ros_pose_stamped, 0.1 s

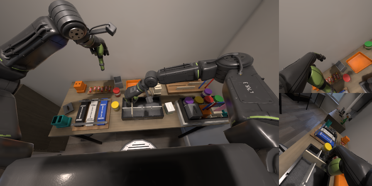R 385 28 89, -1 2 -100, 0 100 2, 0, tips 15 40 124, 24 53 125, 6 53 125, -10 43 56, -22 42 51. L 502 148 326, 0 0 -100, -100 0 0, 96, tips 15 12 123, 23 -106 124, 6 -106 125, -10 -40 67, -21 -39 59. Base. Head -3 56. Camera 96 -4 620, 56 -3 -83, -6 -100 0
right_pose: {position: {x: 0.3852, y: 0.0281, z: 0.0891}, orientation: {x: -0.001, y: -1.000, z: -0.009, w: 0.003}}
right_gripper: {position: 0.0000}
right_thumb: {thumb_x: 0.0150, thumb_y: 0.0395, thumb_z: 0.1240}
right_index: {index_x: 0.0237, index_y: 0.0532, index_z: 0.1250}
right_middle: {middle_x: 0.0062, middle_y: 0.0531, middle_z: 0.1252}
right_ring: {ring_x: -0.0099, ring_y: 0.0432, ring_z: 0.0557}
right_little: {little_x: -0.0219, little_y: 0.0417, little_z: 0.0506}
left_pose: {position: {x: 0.5023, y: 0.1479, z: 0.3262}, orientation: {x: 0.707, y: -0.707, z: -0.001, w: 0.001}}
left_gripper: {position: 0.0960}
left_thumb: {thumb_x: 0.0151, thumb_y: 0.0123, thumb_z: 0.1230}
left_index: {index_x: 0.0232, index_y: -0.1056, index_z: 0.1243}
left_middle: {middle_x: 0.0061, middle_y: -0.1062, middle_z: 0.1253}
left_ring: {ring_x: -0.0099, ring_y: -0.0397, ring_z: 0.0667}
left_little: {little_x: -0.0214, little_y: -0.0387, little_z: 0.0595}
base: {forward: 0.0000, left: 0.0000, turn_left: 0.000}
head: {pan: -0.060, tilt: 0.973}

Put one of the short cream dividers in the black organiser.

right_pose: {position: {x: 0.3850, y: 0.0279, z: 0.0871}, orientation: {x: -0.001, y: -1.000, z: -0.013, w: 0.003}}
right_thumb: {thumb_x: 0.0171, thumb_y: 0.0593, thumb_z: 0.1158}
right_index: {index_x: 0.0214, index_y: 0.0435, index_z: 0.1210}
right_middle: {middle_x: 0.0053, middle_y: 0.0423, middle_z: 0.1194}
right_ring: {ring_x: -0.0100, ring_y: 0.0426, ring_z: 0.0559}
right_little: {little_x: -0.0214, little_y: 0.0413, little_z: 0.0508}
left_pose: {position: {x: 0.5020, y: 0.1479, z: 0.3263}, orientation: {x: 0.707, y: -0.707, z: 0.000, w: 0.001}}
left_thumb: {thumb_x: 0.0151, thumb_y: 0.0120, thumb_z: 0.1231}
left_index: {index_x: 0.0226, index_y: -0.1057, index_z: 0.1242}
left_middle: {middle_x: 0.0062, middle_y: -0.1062, middle_z: 0.1253}
left_ring: {ring_x: -0.0098, ring_y: -0.0397, ring_z: 0.0669}
left_little: {little_x: -0.0209, little_y: -0.0390, little_z: 0.0594}
head: {pan: -0.060, tilt: 0.971}
